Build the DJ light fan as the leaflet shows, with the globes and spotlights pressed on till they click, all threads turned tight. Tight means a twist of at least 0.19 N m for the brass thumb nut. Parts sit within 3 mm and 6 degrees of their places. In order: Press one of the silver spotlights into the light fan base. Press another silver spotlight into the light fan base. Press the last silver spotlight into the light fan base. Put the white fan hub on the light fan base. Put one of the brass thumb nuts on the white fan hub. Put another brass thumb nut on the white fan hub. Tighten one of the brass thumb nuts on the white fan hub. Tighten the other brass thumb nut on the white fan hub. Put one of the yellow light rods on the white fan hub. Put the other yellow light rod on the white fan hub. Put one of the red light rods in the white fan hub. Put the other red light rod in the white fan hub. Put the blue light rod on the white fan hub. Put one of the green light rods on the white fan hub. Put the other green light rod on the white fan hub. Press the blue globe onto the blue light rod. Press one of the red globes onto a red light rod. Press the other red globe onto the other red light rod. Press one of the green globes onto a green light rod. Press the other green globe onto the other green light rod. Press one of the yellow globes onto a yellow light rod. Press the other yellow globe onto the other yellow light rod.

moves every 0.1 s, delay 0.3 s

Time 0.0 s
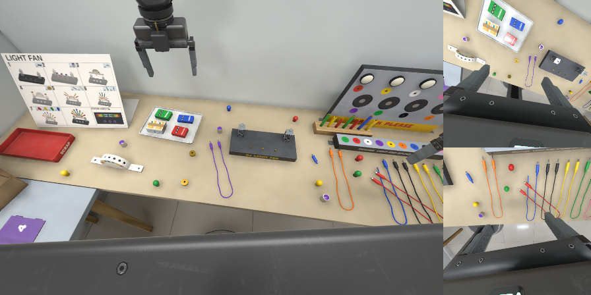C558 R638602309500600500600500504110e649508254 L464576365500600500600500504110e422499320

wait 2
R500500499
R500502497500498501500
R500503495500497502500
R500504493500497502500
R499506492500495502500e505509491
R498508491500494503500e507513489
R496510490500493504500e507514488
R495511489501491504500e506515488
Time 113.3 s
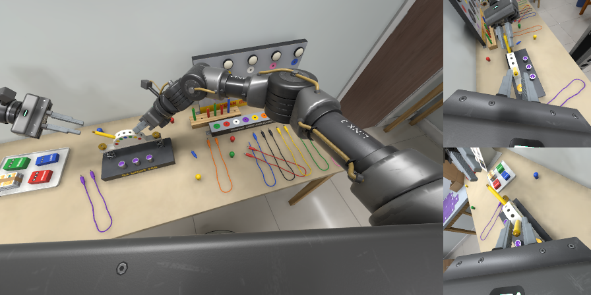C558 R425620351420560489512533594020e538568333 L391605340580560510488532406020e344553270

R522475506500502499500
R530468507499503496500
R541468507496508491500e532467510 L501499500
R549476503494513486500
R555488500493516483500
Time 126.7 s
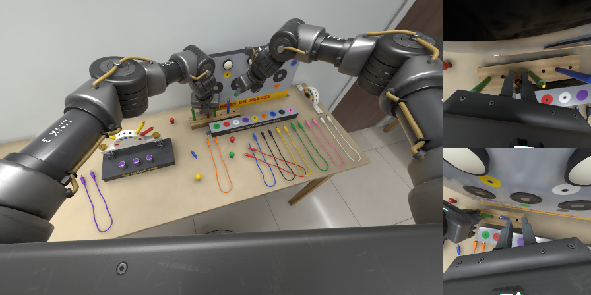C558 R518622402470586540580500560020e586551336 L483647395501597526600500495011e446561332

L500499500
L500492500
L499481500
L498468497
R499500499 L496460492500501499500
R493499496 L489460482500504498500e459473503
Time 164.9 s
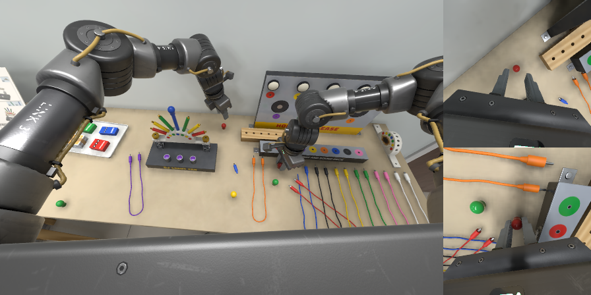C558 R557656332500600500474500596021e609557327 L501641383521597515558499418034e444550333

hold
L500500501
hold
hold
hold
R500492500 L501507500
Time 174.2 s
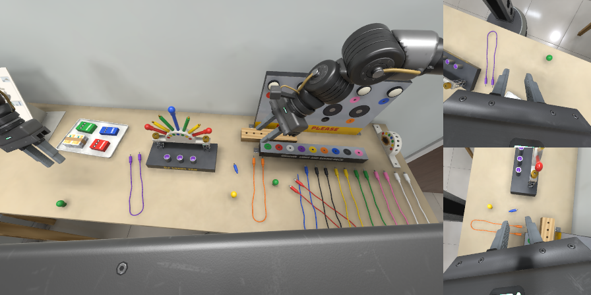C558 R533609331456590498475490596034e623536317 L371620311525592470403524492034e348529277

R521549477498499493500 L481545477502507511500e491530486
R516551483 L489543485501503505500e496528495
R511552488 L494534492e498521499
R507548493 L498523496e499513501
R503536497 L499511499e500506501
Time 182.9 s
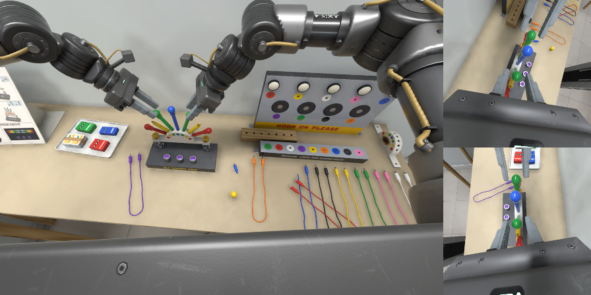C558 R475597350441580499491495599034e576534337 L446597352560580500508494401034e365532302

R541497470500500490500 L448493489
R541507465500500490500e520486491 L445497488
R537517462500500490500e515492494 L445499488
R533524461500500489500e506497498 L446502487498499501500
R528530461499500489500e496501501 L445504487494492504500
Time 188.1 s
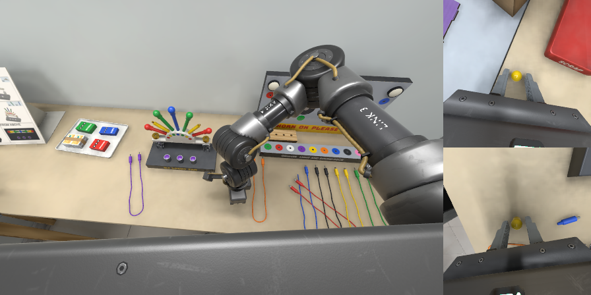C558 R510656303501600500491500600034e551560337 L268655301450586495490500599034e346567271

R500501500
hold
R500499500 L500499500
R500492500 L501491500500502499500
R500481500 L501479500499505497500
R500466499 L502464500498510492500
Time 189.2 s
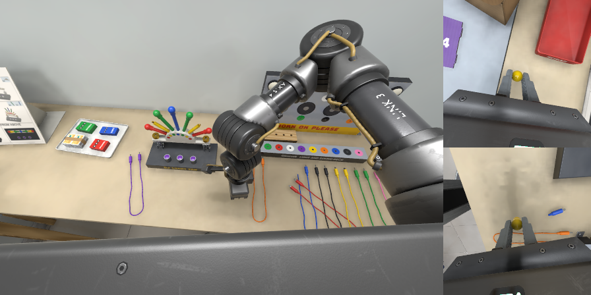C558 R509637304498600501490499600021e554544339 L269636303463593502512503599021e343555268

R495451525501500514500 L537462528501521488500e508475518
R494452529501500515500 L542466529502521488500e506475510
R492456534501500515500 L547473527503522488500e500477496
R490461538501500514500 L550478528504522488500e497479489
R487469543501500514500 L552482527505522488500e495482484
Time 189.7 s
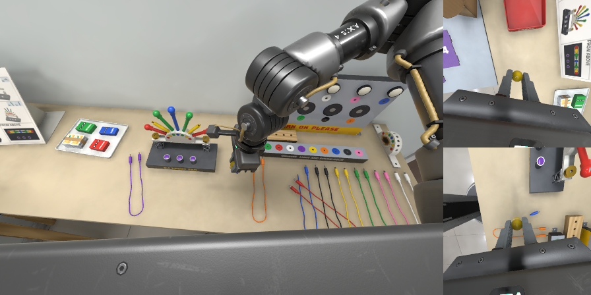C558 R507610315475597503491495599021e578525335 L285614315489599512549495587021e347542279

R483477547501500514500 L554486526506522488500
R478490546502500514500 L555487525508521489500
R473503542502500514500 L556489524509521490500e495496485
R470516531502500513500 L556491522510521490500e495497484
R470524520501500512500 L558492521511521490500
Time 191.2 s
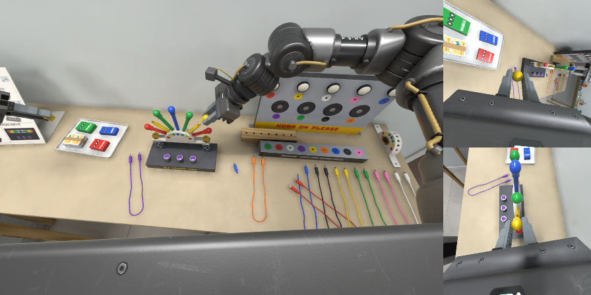C558 R485605348436577506495488599021e591545335 L374599348563570534578441479021e341542260

L559501508516510493500e501505507
L559503507511506495500
L558505507506503497500
L557506506
L555508504
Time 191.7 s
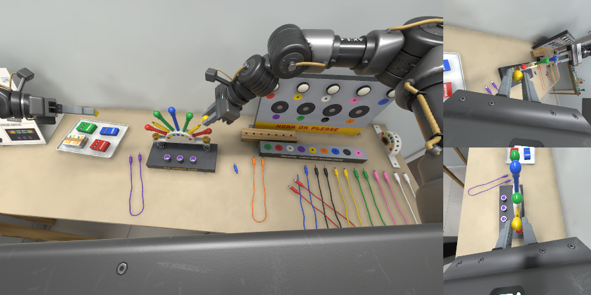C558 R485606348436577506495488599021e591545335 L405600352577552537563444446021e342547263

L551509502
L538508501500499500500e508502521
L525507501
L512504501
hold
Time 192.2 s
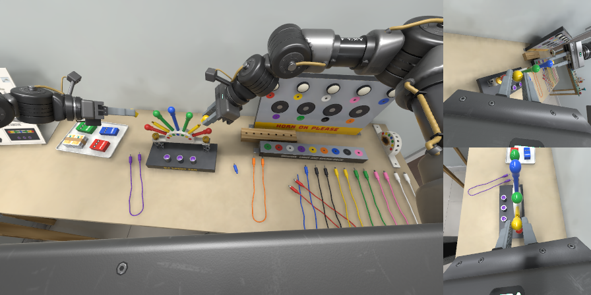C558 R485606348436577506495488599021e590545335 L432604354578551537562444445021e346549276

hold
hold
hold
hold
hold
R499503500500500502500 L501502499500500499500
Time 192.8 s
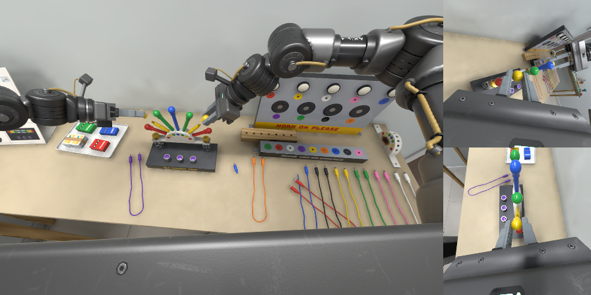C558 R485605348436577506495488599021e591545335 L435605354578550537562444445021e347549278

R498506501500499503500 L503504498500499497500
R499507501500499504500 L504506498500499497500
R498506502500500504500 L504506498500499497500
R497507501 L504506498
R494506500 L505506499
R494505500 L506506499
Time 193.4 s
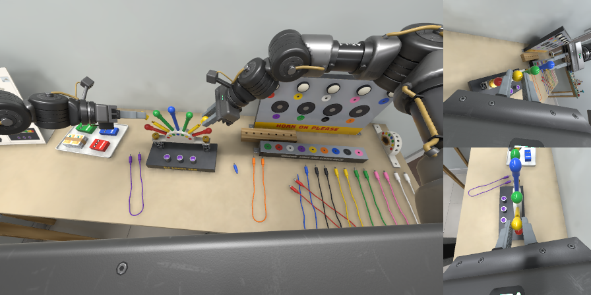C558 R485608349433574505494488599021e592549335 L436607354579548538561442445021e347551278

R495505501 L505505500
R495504500 L505504500
R495503500e493500502 L506503500
R494505500e493500502 L507505499
R493507501 L507507499
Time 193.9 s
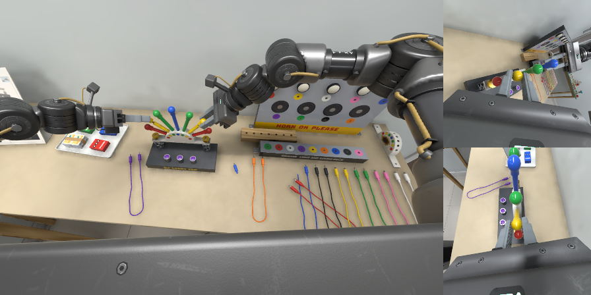C558 R482611349432573505495488599021e590552335 L439610353580547538560442446021e348553279

R491510500 L509511498500501500500
R489514501 L512514499
R489515501
R490513501
R496507501 L504511500
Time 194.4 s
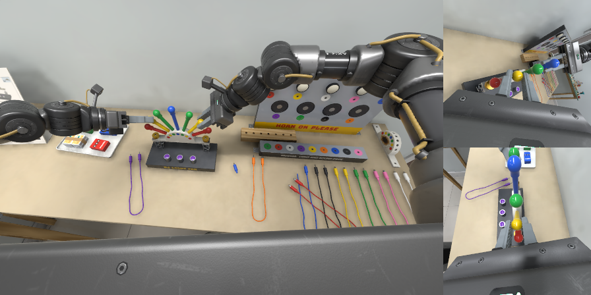C557 R480612351432573507495487599021e587552337 L440610354580545540561443444021e348555282

R501502500 L500505499
R502501500 L500503500
hold
hold
hold
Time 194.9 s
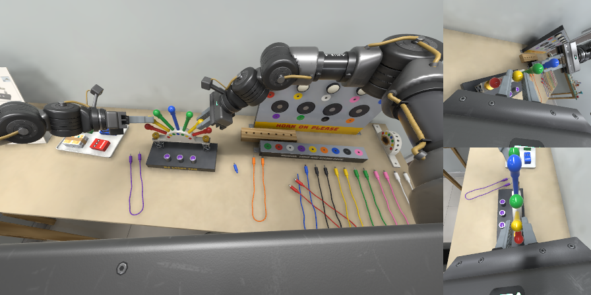C558 R480612349431573506495488599021e588552336 L440610353580545538559442445021e348554280

R499501500 L501502500499500501513
R497503501 L500502500
hold
R497503500500500500513 L498500501500500500500
R498502500 L493495501
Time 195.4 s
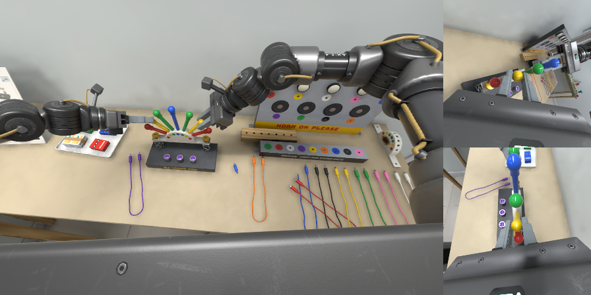C558 R480612349432573506495488599021e588552336 L441610353580546538560442445024e348554281

L488488501
L481478501e493487486
R502498499 L476469500500500500526e492483482
R507492499 L473462500
R514485499 L474459500
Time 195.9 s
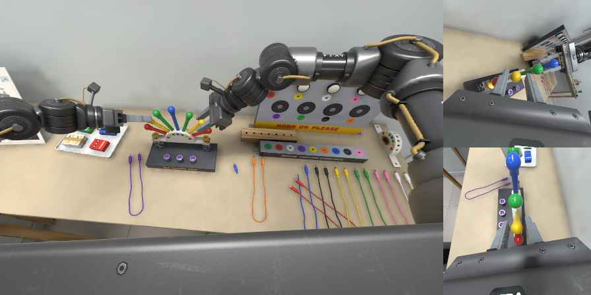C558 R479613349432573505495488599034e588552336 L437607353580546538560441445034e347551277

R524477497 L476461499
R532469495500500500526 L479463499
R535469489e534475486 L484471499
R534474482e533479485 L490480499e497494492
R526483472 L495490500
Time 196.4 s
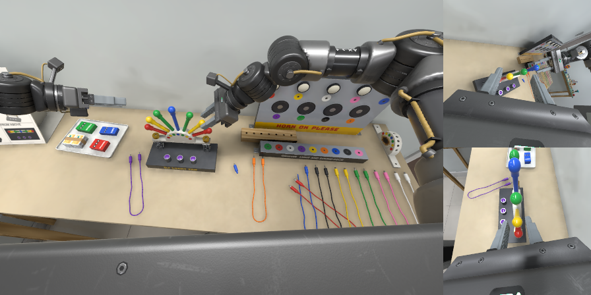C558 R487605348432573506495488599034e597546333 L424587353580546538560441445060e343544267

R518489466
R512493470
R508492479
R504494489
hold
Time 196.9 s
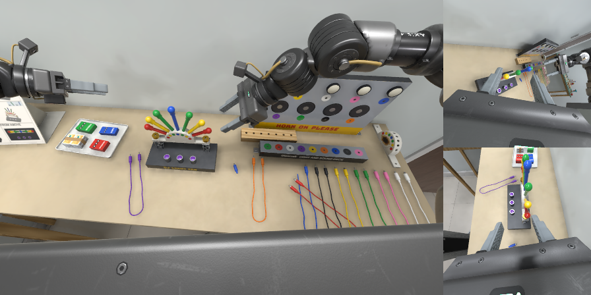C558 R500595336432573506495487599060e610539326 L419580353580546538560441445060e342543265

hold
hold
hold
hold
hold
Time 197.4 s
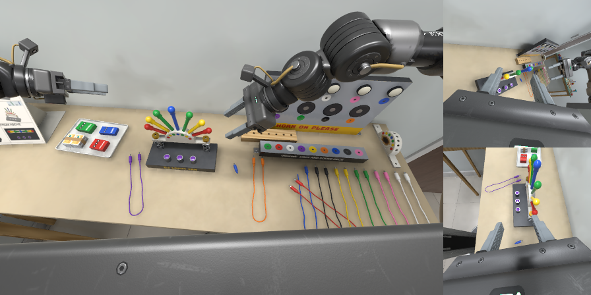C558 R502593332432573506495488599060e611538326 L419580353580546538560441445060e342542265

hold
hold
hold
hold
hold
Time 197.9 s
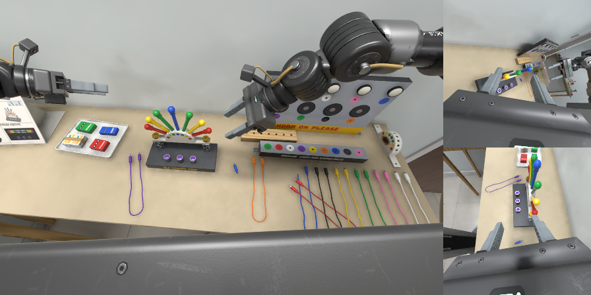C558 R502593332432573505495488599060e611538326 L419580353580546538560441445060e342543265

hold
hold
hold
hold
hold
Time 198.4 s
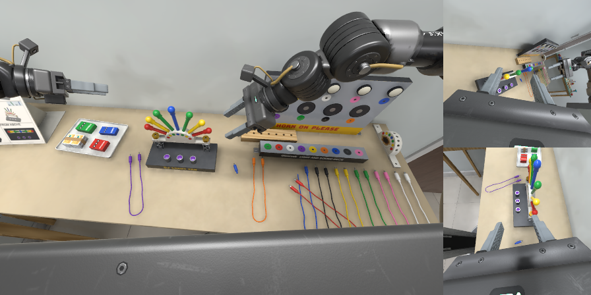C558 R502593332432573505495488599060e611538326 L419580353580546538560441445060e342543265

done
